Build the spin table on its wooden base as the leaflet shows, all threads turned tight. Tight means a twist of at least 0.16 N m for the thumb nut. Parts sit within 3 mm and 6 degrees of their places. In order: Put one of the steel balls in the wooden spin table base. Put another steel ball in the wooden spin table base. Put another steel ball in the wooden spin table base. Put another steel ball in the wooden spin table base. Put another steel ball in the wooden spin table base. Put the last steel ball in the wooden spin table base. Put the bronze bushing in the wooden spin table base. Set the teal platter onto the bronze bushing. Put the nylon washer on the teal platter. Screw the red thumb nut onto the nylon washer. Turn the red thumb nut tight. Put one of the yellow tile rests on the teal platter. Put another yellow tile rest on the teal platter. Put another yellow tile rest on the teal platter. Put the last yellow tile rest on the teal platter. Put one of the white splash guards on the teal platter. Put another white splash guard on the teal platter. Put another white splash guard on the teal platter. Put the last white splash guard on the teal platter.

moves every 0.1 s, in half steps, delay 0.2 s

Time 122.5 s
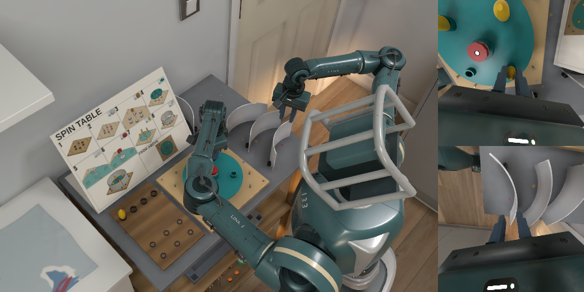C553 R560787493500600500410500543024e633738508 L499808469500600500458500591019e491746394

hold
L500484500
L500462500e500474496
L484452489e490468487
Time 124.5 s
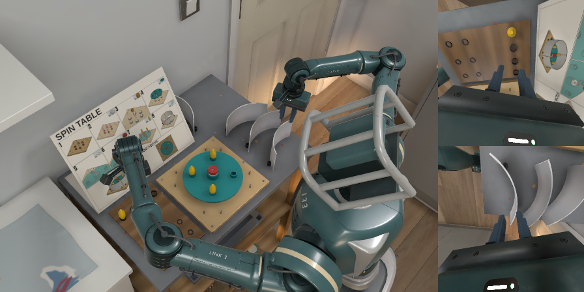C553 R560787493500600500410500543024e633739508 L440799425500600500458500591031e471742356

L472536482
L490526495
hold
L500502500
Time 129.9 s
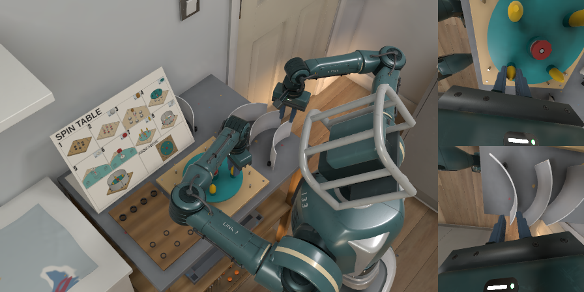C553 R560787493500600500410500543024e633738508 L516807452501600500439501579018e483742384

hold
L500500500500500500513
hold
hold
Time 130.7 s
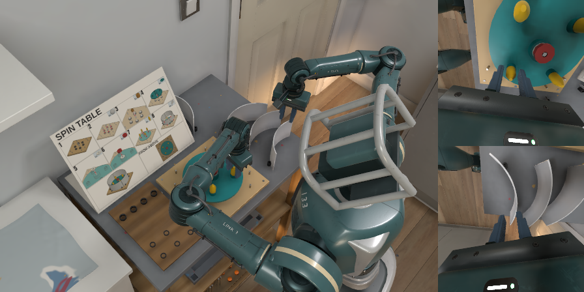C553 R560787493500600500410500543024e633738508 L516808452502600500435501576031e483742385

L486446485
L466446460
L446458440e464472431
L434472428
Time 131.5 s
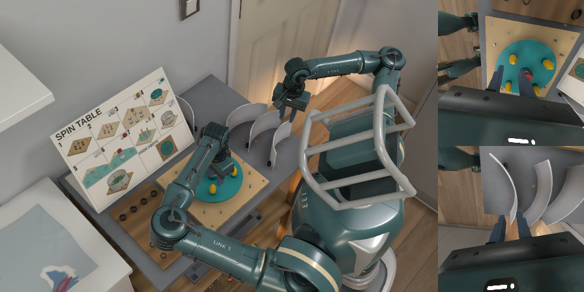C553 R560787493500600500410500543024e633738508 L499793433502600500435501576031e474735365

L430484421e489492408
L429484420e495498409
L430486421e501502415
L428486422499500503500e506502416
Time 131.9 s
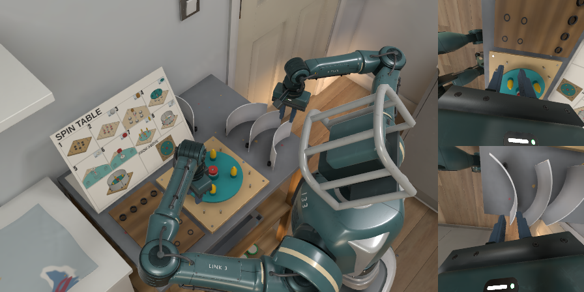C553 R560787493500600500410500543024e633738508 L483790415502600500435501576031e470735344

R496504500500504500500 L430486421
R489512497500510500500 L430486421
R482524494500514500500 L431486423
R478534495500518500500 L433488426
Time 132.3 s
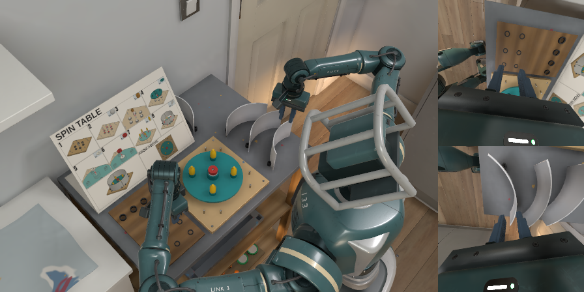C553 R560788493500600500411500545024e633738509 L468787397501600501435500576031e471736324

R479532497500516500500 L447492441
R485524498500512500500 L463500459e511498472
R492516498500508500500 L479504478
L493502493
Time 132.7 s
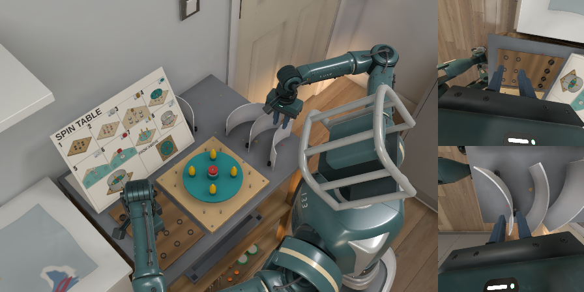C553 R555794492500600500417500555024e628737510 L454785383500600500435500576031e474738312

hold
L500500500
R500500500
R500512500
R500532500
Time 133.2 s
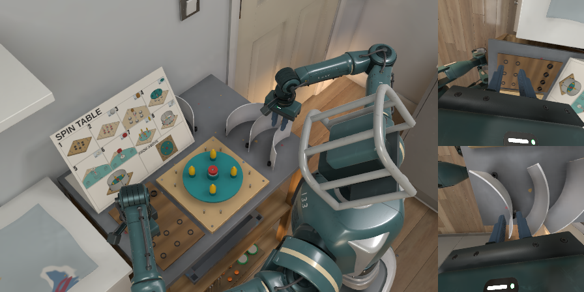C553 R554796492500600500418500557024e627737510 L453785381500600500435500576031e475737310

R501540502
R500538500500500500476
R500526500
R500510500
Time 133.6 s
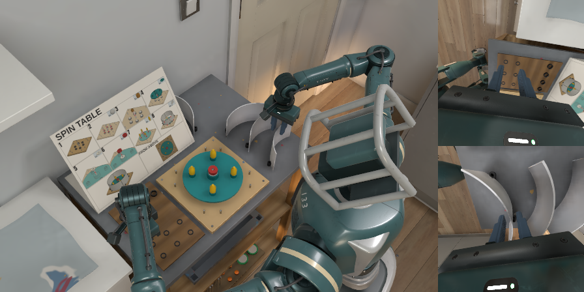C553 R554802492500600500418500557024e627739511 L453785381500600500435500576031e475737310

hold
hold
R500484500
R500462500
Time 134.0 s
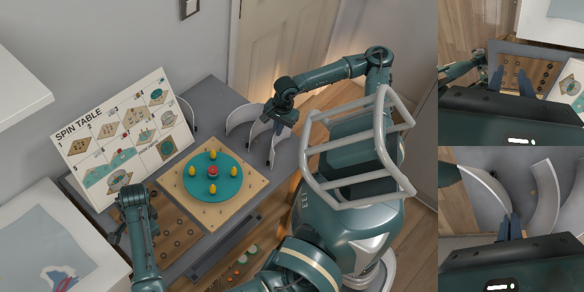C553 R554805492500600500418500557002e626740511 L453785381500600500435500576031e475737310

R501434497500498500500
R500412493500494500500
R497412476500476500500e493466497
R495430451500452500500
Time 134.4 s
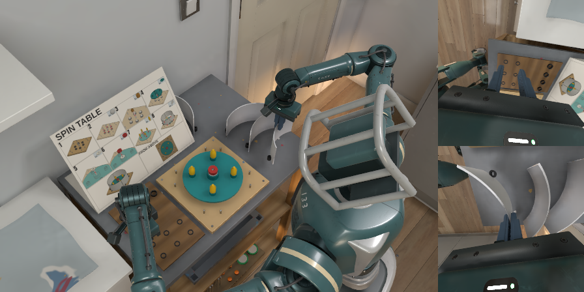C553 R555794492500600500417500556002e627738510 L453785381500600500435500576031e475737310

R494456433500434500500
R491482425499428498500
R490496424499426498500
R492500423500426500500
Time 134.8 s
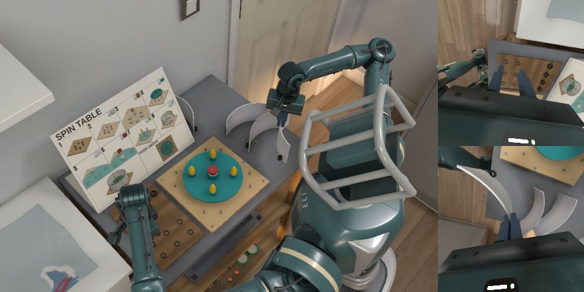C553 R553781480500600500402500520002e623731510 L453785381500600500435500576031e475737310

R490500424498424501500e446472496
R486500429498426501500
R479500433500426500500
R473500434499426498500
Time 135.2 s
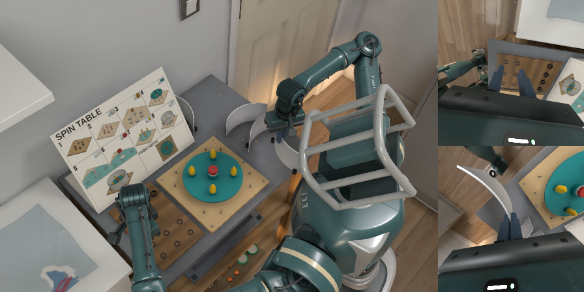C553 R551780463500600500407500463002e611726510 L453785381500600500435500576031e475737310

R466500438497426499500e421482483
R458500444498426501500e422482478
R449500449500426500500
R444500452500426500500
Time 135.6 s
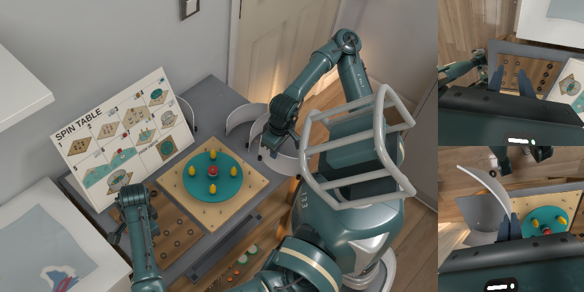C553 R544780449500600500443500418002e594721507 L453785381500600500435500576031e475737310

R442500456500426500500
R438500456498426501500
R436502458498426501500e433508464
R437506459501426502500e435508460
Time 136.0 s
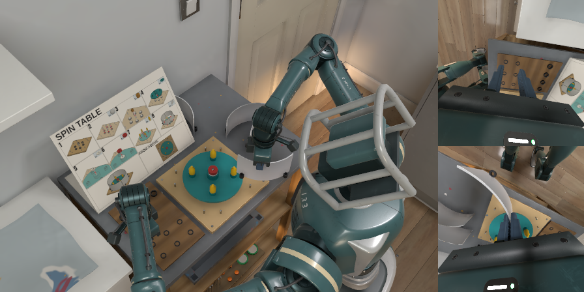C553 R532780438500600500496500400002e576721501 L453785381500600500435500576031e475737310

R443524462501432502500e440522464
R455554469500444500500e451534474
R471564480498464501500
R488552491499484503500
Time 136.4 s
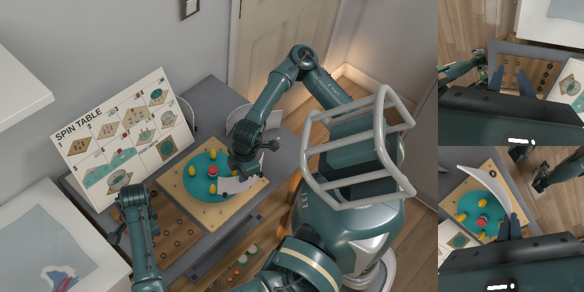C553 R519785430500600500548500412002e561724493 L453785381500600500435500576031e475737310

R496530498
R500512500500500500500
hold
hold
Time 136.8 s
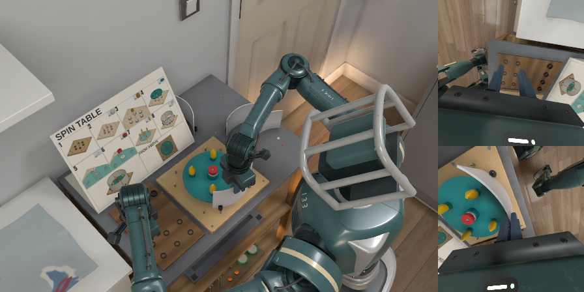C553 R516794428499600500558500418002e556731490 L453785381500600500435500576031e475737310

hold
R500502500500498500500
R499504503500496500500
R499506503500496500500
R501508502500496500500
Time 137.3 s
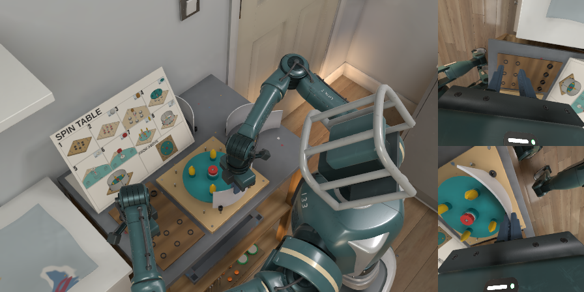C553 R516795428500600500559500419002e556731490 L453785381500600500435500576031e475737310

R500514500
R500520500
R500522500
R500522500
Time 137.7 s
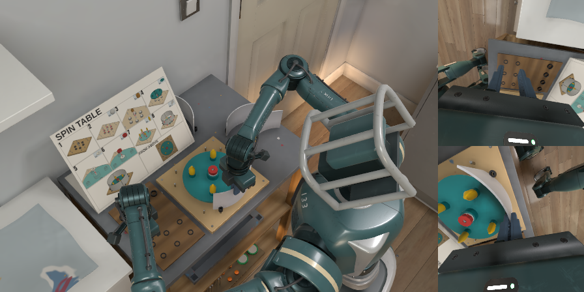C553 R516797428500600500560500420002e556732491 L453785381500600500435500576031e475737310

R500514500
hold
hold
R500502500500500500515
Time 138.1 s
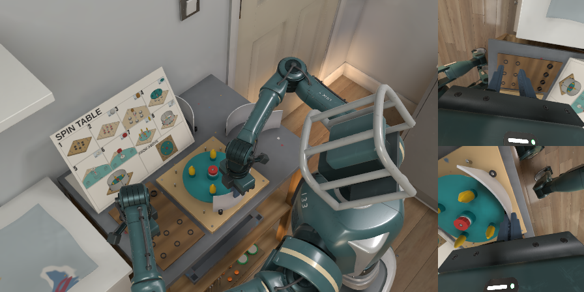C553 R516801428499600500560500420002e555735491 L453785381500600500435500576031e475737310

hold
hold
hold
R500486500
R500464500
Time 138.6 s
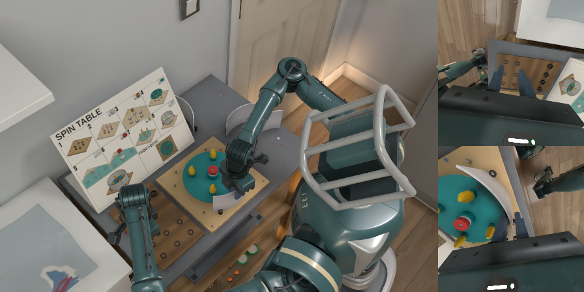C553 R516801428500600500560500420017e555735491 L453785381500600500435500576031e475737310

R504448514500514500500
R511442536500540500500
R519452557500564500507
R523476571500580500500e562478539
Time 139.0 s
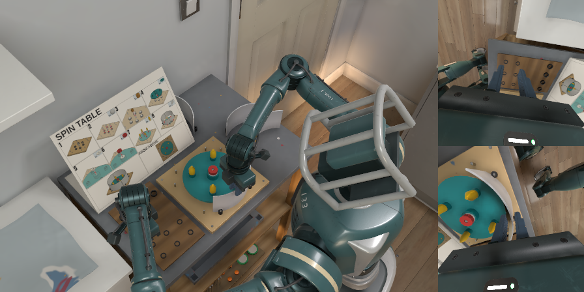C553 R516794429499600500557500418017e557731492 L453785381500600500435500576031e475737310

R523494578499588498500e568486540
R524500580499590498500e568494538
R525502578500590500500
R525500578502590499500
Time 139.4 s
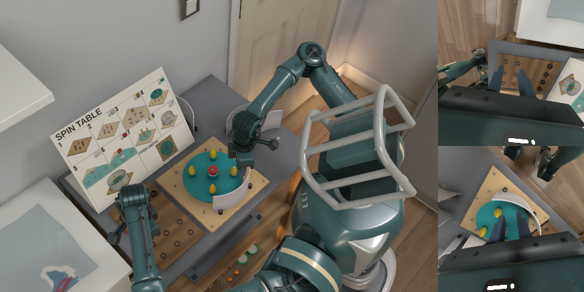C553 R521788444499600500503500400024e570727500 L453785381500600500435500576031e475737310

R524500580502590499500
R524500580500590500500e564502519
R524500580500590500500e565504518
R525500578500590500500e562504513
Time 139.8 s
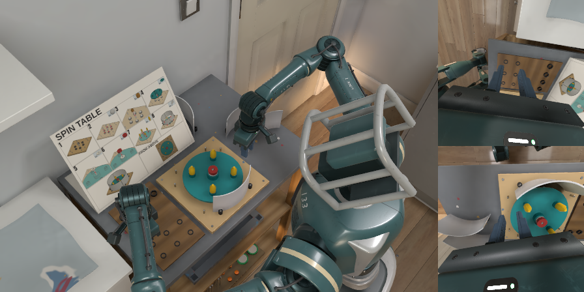C553 R526788462500600500438500422024e586727507 L453785381500600500435500576031e475737310

R525502578500590500500
R524500580502590499500
R524500580502590499500
R523500578500590500500
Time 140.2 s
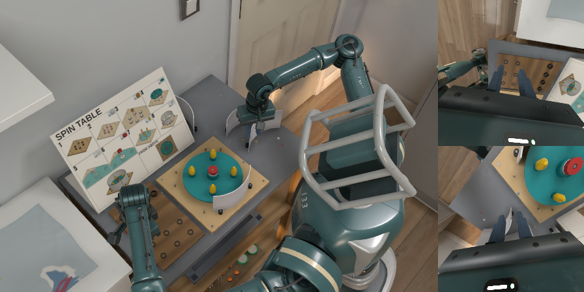C553 R532788479499600499402499480024e600729510 L453785381500600500435500576031e475737310

R523508575500588500500e543506501
R523520571500582500500
R516528556500564500500
R510534531502534499500
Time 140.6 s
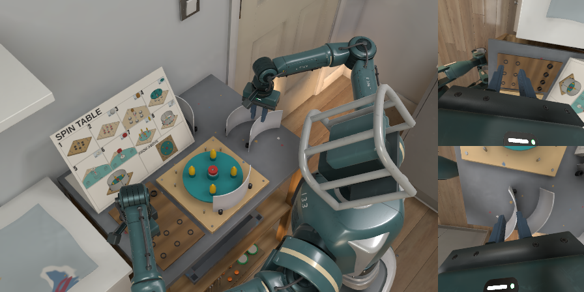C553 R537789497500600499412500547024e611731511 L453785381500600500435500576031e475737310

R503528512502514499500
R501514502
hold
hold
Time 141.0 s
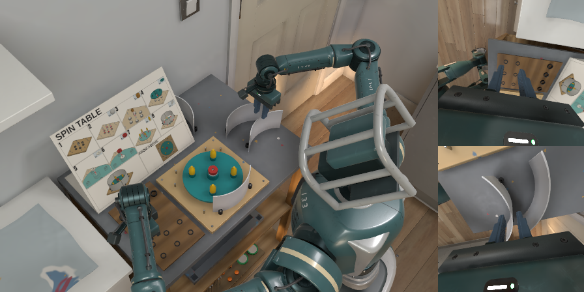C553 R540795505500600500431500573024e614734512 L453785381500600500435500576031e475737310

hold
R500518500
R500538500
R498542501
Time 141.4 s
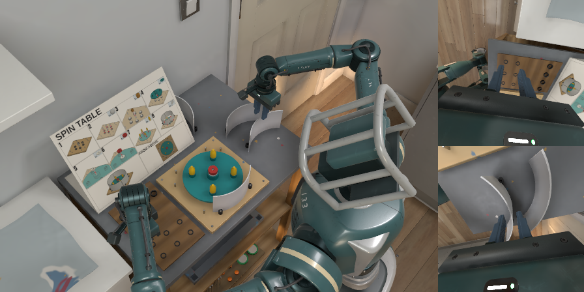C553 R540796505500600500431500573024e614734512 L453785381500600500435500576031e475737310

R500534500500500500476
R500518500
R500506500
hold
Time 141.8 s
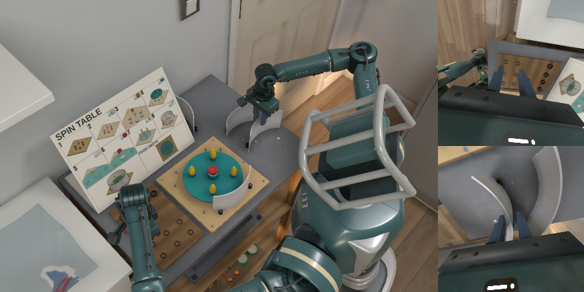C553 R540804505500600500431500573019e613737512 L453785381500600500435500576031e475737310

hold
hold
R500496500
R500476500
R500450500
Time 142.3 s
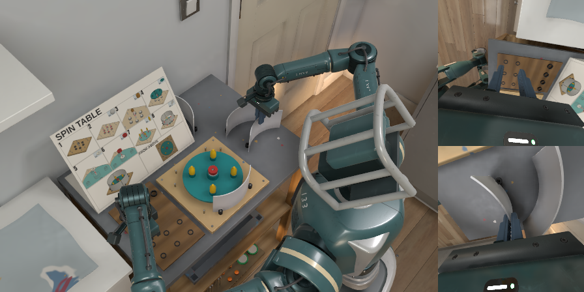C553 R540805505500600500431500573003e613737512 L453785381500600500435500576031e475737310

R500424500e504474495
R494406499500498500500e499466494
R475406490500488500500e477460493
R451418481500478500500
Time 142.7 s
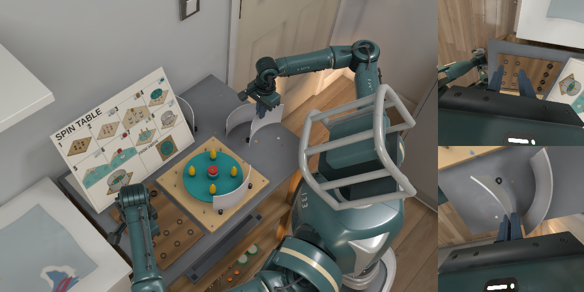C553 R540794505500600500431500573003e614734512 L453785381500600500435500576031e475737310

R426448473500470500500
R411478466500462500500
R404494463500458500500
R405500465500458500500
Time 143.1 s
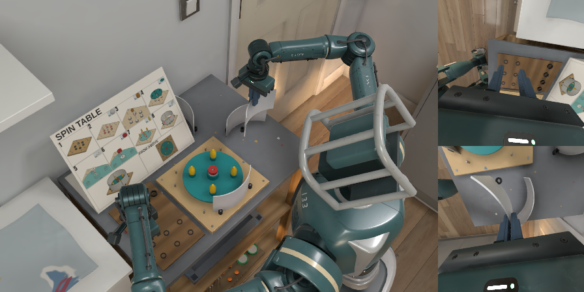C553 R530777501499600500421500561003e604726510 L453785381500600500435500576031e475737310

R404500463500458500500
R407500461501460502500
R415500454501460502500
R425502448501458502500e427498458
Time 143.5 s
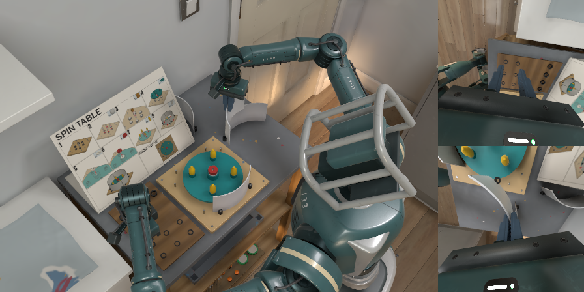C553 R508776493501600499406501533003e582724505 L453785381500600500435500576031e475737310

R434500440498458501500e435498456
R445500431498458501500
R455500420501458502500
R463498415501460502500
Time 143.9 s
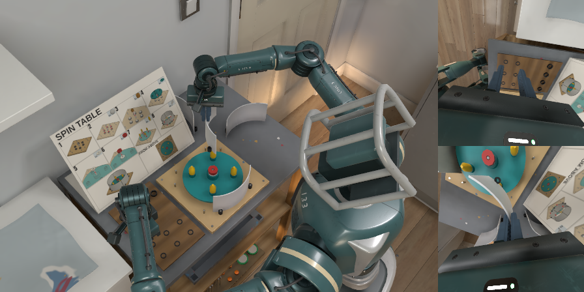C553 R491776481500600499400500501003e565724495 L453785381500600500435500576031e475737310

R471498408500458500500
R477500403500458500500
R481500398500460500500
R481502398500460500500
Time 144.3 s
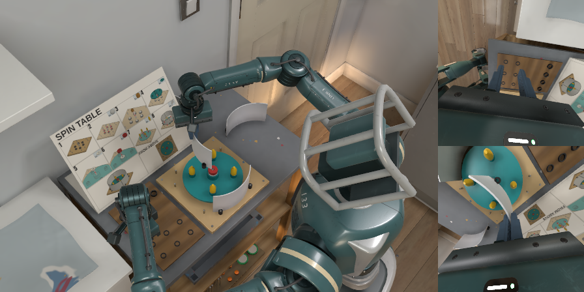C553 R483776462500600500405500469003e554725485 L453785381500600500435500576031e475737310

R481514401500460500500
R483530409500462500500e465510448
R488556435498472501500
R493574462498484501500
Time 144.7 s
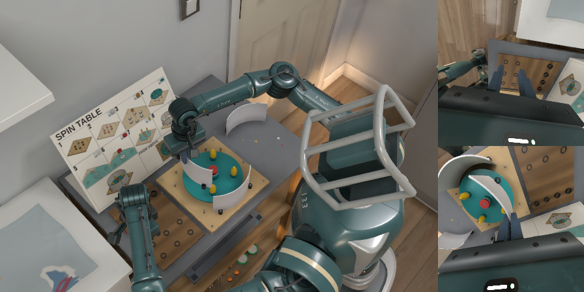C553 R478778440500600500419500441003e545726474 L453785381500600500435500576031e475737310

R497568483
R500546496500498500500
R500522500
hold
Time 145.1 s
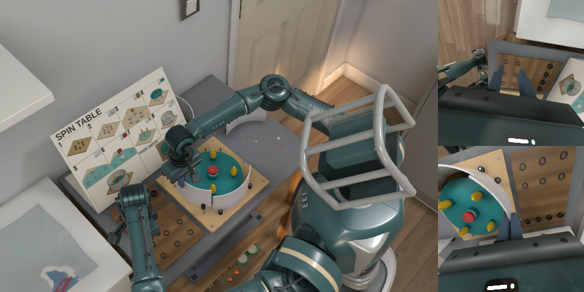C553 R476791430500600500428500430003e540732469 L453785381500600500435500576031e475737310

R501500502
hold
hold
R502502503500502500500
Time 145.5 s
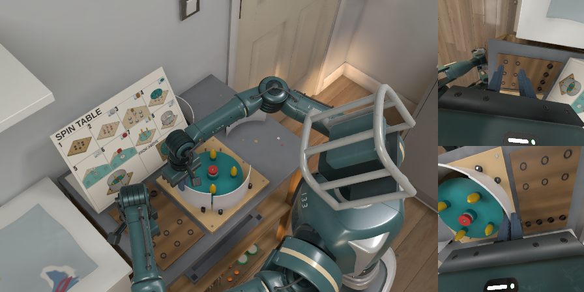C553 R476794430500600500429500430003e540734469 L453785381500600500435500576031e475737310

R504504510500504500500
R504506510500506500500
R504508507
R502514503498502501500
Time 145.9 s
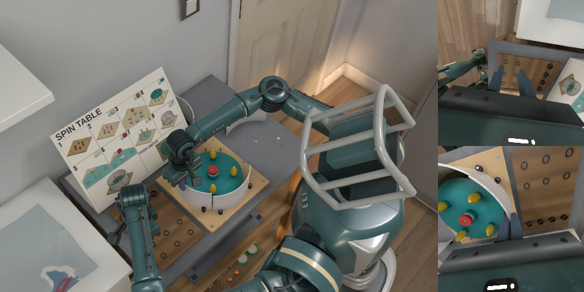C553 R477795431500600500428500431003e540734470 L453785381500600500435500576031e475737310

R501520502
R501522502
R500522500
R500514500
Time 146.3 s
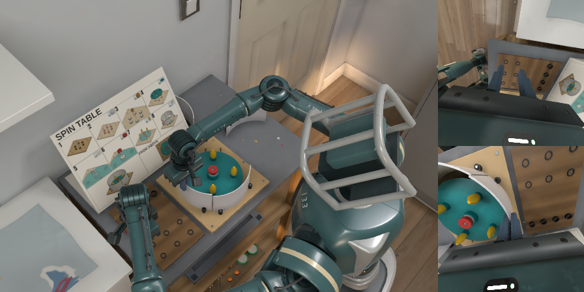C553 R477798432499600499426499433003e541735472 L453785381500600500435500576031e475737310

hold
hold
R500504500500500500514
hold
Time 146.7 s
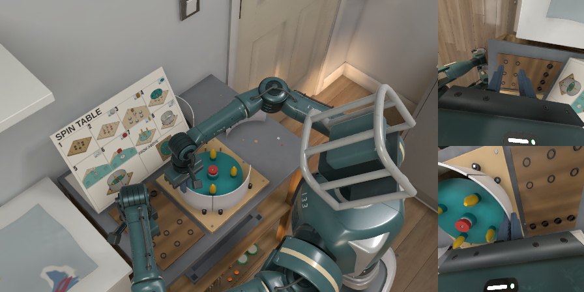C553 R477800432500600499426499433003e541737472 L453785381500600500435500576031e475737310

hold
R500500500
R500486500
R500464500
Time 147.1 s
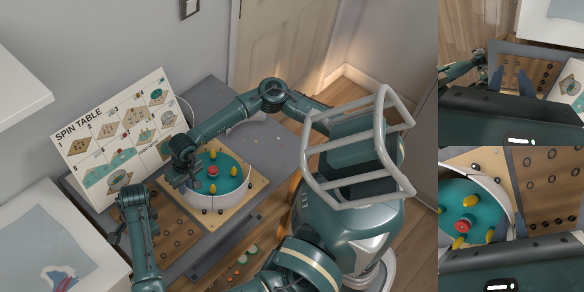C553 R477801432500600499426499433017e540737472 L453785381500600500435500576031e475737310

R506446513500508500500
R522442538502522499500
R534454559500536500507
R540478572500544500500
